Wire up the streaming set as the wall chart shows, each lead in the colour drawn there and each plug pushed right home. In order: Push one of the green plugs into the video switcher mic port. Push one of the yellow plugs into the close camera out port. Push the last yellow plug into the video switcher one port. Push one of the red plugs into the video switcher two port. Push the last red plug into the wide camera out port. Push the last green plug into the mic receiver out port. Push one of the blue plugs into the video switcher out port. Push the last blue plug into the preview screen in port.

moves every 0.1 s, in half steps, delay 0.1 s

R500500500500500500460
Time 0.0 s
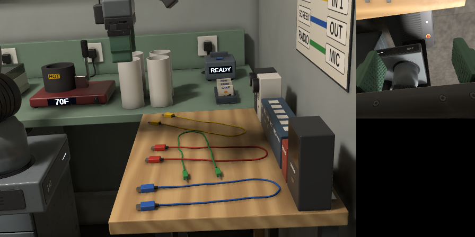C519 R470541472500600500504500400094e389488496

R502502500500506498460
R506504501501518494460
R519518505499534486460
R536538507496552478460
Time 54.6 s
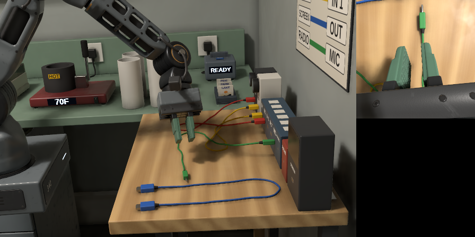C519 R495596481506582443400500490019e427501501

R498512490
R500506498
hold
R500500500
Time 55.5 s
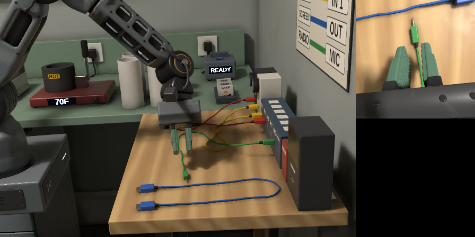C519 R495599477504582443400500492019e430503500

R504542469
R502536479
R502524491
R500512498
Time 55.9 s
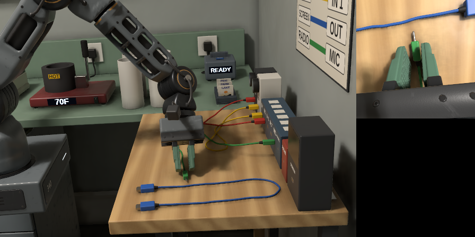C519 R496606472505582443400500492018e434506498

hold
hold
R500502500
R500500500500500500481
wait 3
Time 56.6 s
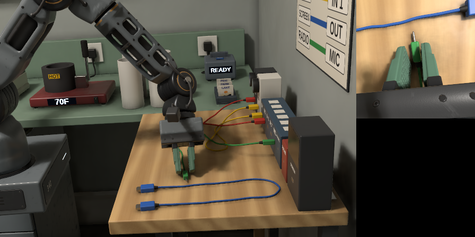C519 R496606472505582443400500492011e434506498

hold
hold
R500496500
R500482500500498500500
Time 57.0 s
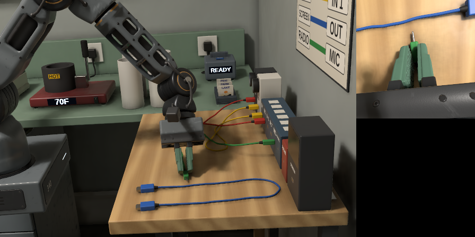C519 R496606472505582443400500492010e434506498

R504464497500490500500
R521444492500464500500
R540434486500434500500
R555442479500420500500
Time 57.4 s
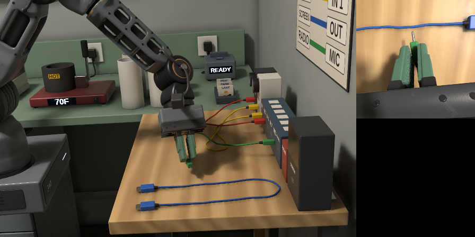C519 R501595470520582447406500465010e426500497

R563458476498418500500
R565472478498422500500
R560482483500432498500
R550488484500442498500
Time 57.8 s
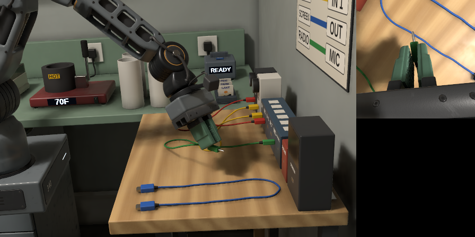C519 R516588465548582468445500417010e423499492

R542492488500452500500
R537494491500460500500
R533496492500462500500
R531496492500464500500
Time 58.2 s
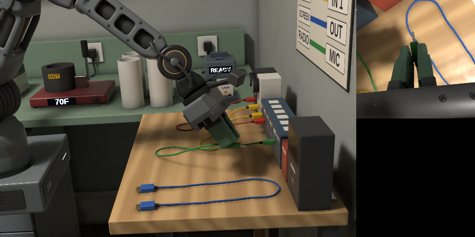C519 R523587464554582482469500405010e426501487

R531498494498464500500
R530498498498466500500
R528498499500470500500
R524500499500480500500
